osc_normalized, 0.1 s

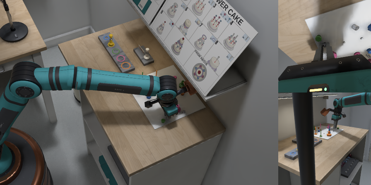R 847 -371 27, 14 -1 -99, 5 100 0, 12. Camera 226 -1099 1415, 33 52 -79, 87 -48 4

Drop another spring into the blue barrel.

[0.000, 0.000, 0.000, 0.000, 0.000, 0.000, 0.99]
